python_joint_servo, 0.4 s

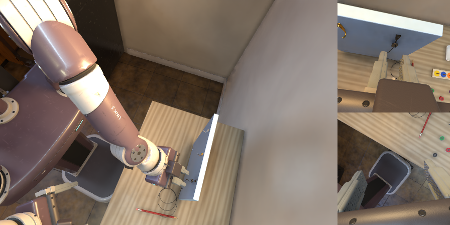R joints 4 -8 11 139 39 37 100, 307 -119 349, 15 38 -91, 72 -68 -16, 94. L joints -24 6 40 96 -80 19 105, 519 66 306, 62 8 -78, 13 -99 0, 23. Torso joints 807. Camera 476 -18 882, -13 40 -91, 90 43 6
right.servo_j([0.064, -0.146, 0.185, 2.433, 0.685, 0.653, 1.746])
right.gripper.move(0.094)
left.servo_j([-0.416, 0.112, 0.694, 1.674, -1.393, 0.339, 1.827])
left.gripper.move(0.023)
torso.move(0.807)

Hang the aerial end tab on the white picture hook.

left.servo_j([-0.393, 0.150, 0.748, 1.586, -1.459, 0.331, 1.870])
left.gripper.move(0.020)
